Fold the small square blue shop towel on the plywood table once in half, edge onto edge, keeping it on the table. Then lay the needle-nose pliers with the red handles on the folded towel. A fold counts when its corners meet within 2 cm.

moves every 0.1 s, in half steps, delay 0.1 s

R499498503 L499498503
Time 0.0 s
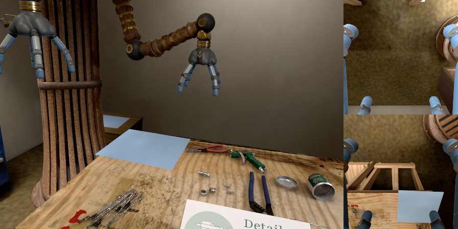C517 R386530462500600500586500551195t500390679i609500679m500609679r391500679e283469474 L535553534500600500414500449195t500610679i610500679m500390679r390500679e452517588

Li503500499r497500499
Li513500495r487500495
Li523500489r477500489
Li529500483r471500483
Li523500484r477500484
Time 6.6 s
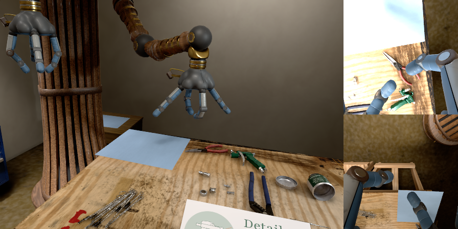C517 R386529462500600500586500551045t500467678i645500659m500532679r355500659e284480469 L523568471500600499470501595032t500526663i646500658m500474663r356500660e467512559

Re509520489 Le508522487
Re510520490 Le509522489
R501498502e510520490 L499498503e508522487
Re510520490 Le508522487
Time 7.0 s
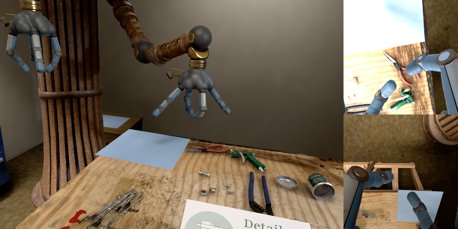C517 R386529462500600500586500551045t500467678i645500659m500532679r355500659e285485467 L523569471500600499470501595032t500526663i646500658m500474663r356500660e468519558

Re510518490 Le508520487
R499500503e510518490 Le508520487
Re510518490 Le508518487
R501500504e510514493 Le506512488
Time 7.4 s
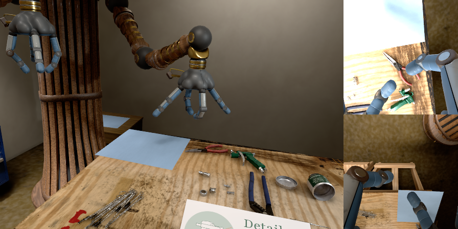C517 R386530462500600500586500551045t500467678i645500659m500532679r355500659e286489466 L523569471500600500470500595032t500526663i646500658m500474663r356500660e469526557

Re508510494 Le506506491
Re507508495 L499500503e506502491
L501502504e504500492
Le504496492
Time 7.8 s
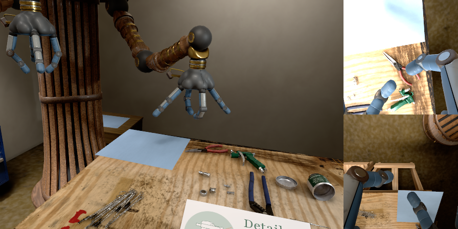C517 R386530462500600500586500551045t500467678i645500659m500532679r355500659e286490465 L523569471500600500470500595032t500526663i646500658m500474663r356500660e469528556

hold
hold
L506528491500502500500
L514556478500504500500
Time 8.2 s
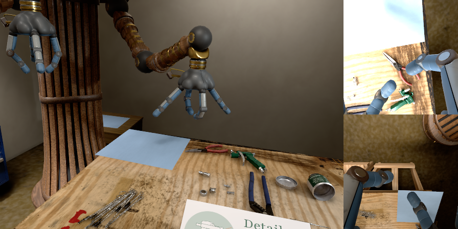C517 R386530462500600500586500551045t500467678i645500659m500532679r355500659e287490465 L523571470500600500470500596032t500526663i646500658m500474663r356500660e469528555

L517566471500504500500
L517564471499504498500
L516564474499504498500
L515562475499504498500
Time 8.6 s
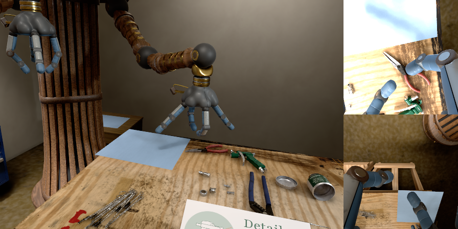C517 R386530462500600500586500551045t500467678i645500659m500532679r355500659e287490465 L527586463499600501473499596032t500526663i646500658m500474663r356500660e472521551

L508558487
L502552499
L498542504
L498528504
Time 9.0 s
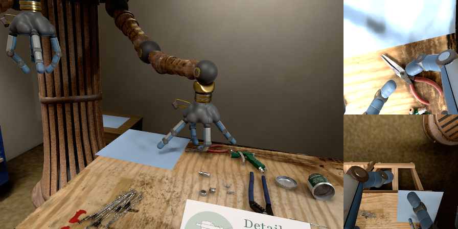C517 R386530462500600500586500551045t500467678i645500659m500532679r355500659e286490465 L529597461500600501474499597032t500526663i646500658m500474663r356500660e473516549

L498516504
L498508504
L498502504
hold
hold
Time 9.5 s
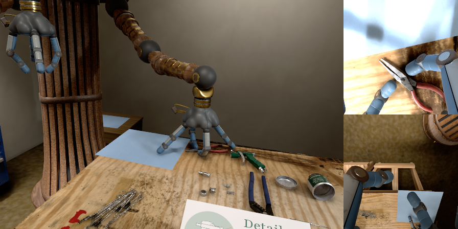C517 R386530462500600500586500551045t500467678i645500659m500532679r355500659e287490465 L528600461500600501474500597031t500525663i646500658m500475663r356500660e473515549

Lt500495500m500505500
hold
Lt500495500
Lt500496500m500504500
Lt500496501m500504501
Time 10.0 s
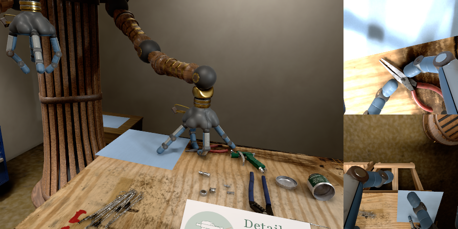C517 R386530462500600500586500551045t500467678i645500659m500532679r355500659e287490465 L528600460500600500474500597021t500520662i646500658m500479662r356500660e473516549

L499500506500502500500t500496501m500504501
Lt500500501m500501500
Lt500496496i498500502m500507495r499500499
Lt500491492i494500505m500514488r503500502
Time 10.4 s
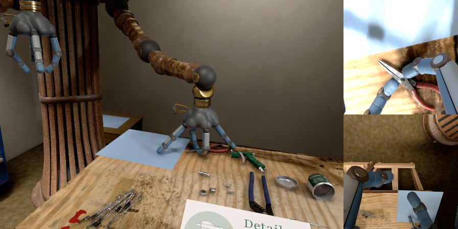C517 R386530462500600500586500551045t500467678i645500659m500532679r355500659e287490465 L529600460500600500475500597015t500517663i646500658m500482663r356500660e473515548

L497500507498498501500t500487490i492500506m500519485r507500505
L497496507i492500506r508500506
L497492507500500500500i492500506r507500506
L497486507i492500506m500518487r506500505
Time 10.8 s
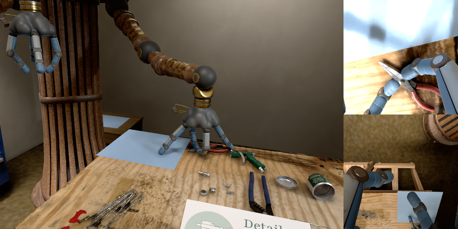C517 R386530462500600500586500551045t500467678i645500659m500532679r355500659e287490465 L529600461500600500474500597012t500515661i640500663m500484661r363500665e473516549

L497478507i492500506r504500503
L499462506i492500505r503500502
L499448503i492500505
L499444503i492500505r501500500
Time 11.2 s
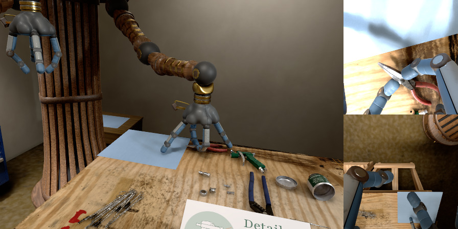C517 R386530462500600500586500551045t500467678i645500659m500532679r355500659e286490465 L528594461500600500475500597012t500515661i629500670m500484661r370500671e472518550

L498448504i491500505r501500500
L498468504r503500502
Lr506500503
L501498504i496500501
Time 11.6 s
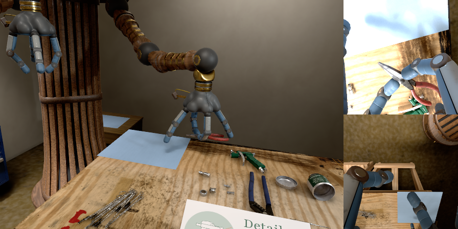C517 R386530462500600500586500551045t500467678i645500659m500532679r355500659e286490465 L528586461500600500474500597012t500515661i620500675m500484661r372500672e472518550

hold
Li497500501r504500502
Lr505500502
R510498508500508500500e513490494 L514494513500498500500
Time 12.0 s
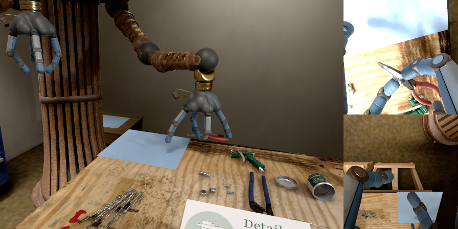C517 R386530462500600500586500551045t500467678i645500659m500532679r355500659e286490465 L528586461500600500474500597012t500515661i616500677m500484661r380500675e472518550

R531498513500522500500e526468485 L536492528500494500500r504500501
R554498521498536501500e542440476 L559488544500490500500
R572496531498548501500e558414472 L569488554500488500500
R583494533500558500500e578424476 L574484561499486498500
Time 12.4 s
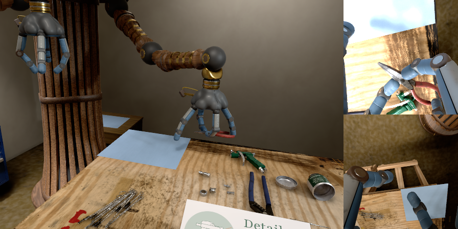C517 R396530466499600500596501527045t500467678i645500659m500532679r355500659e295478460 L540584469500600500468499595012t500515661i616500677m500484661r384500676e478518553

R586496533500562500500e588462483 L576484564499486498500
R586498533500560500500e595492490 L579484569500486500500
R586496533500560500500e596500495 L579482576500484500500
R584496534500562500500e592506500 L580484581502482499500
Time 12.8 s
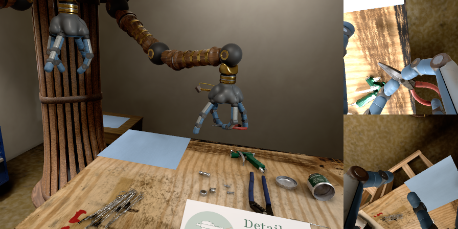C517 R416529473498600500598502480045t500467678i645500659m500532679r355500659e315472458 L557581484500600500457500590012t500515661i616500677m500484661r384500676e486518560

R584496534499562498500e593502504 L581488585502484499500
R584498534499560498500e591502508 L578490589500484500500
R584498534502560499500e588504512 L576496596500482500500
R583496533502560499500e589502516 L574494597501482497500
